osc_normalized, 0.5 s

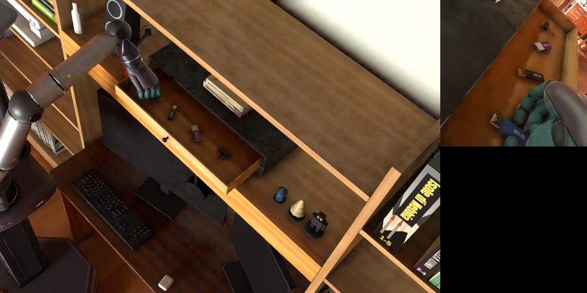R 255 516 1559, 0 0 -100, 100 4 0, 8, tips 18 30 106, 18 62 108, 6 44 74, -10 40 66, -21 40 59. Camera 1120 -204 2909, -34 46 -82, 70 71 10

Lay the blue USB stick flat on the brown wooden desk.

[0.000, 0.000, 0.000, 0.000, 0.000, 0.000, 1.00, 0.003, 0.042, -0.017, 0.004, -0.035, -0.022, 0.000, -0.001, -0.015, 0.000, 0.000, -0.019, -0.002, 0.000, -0.012]
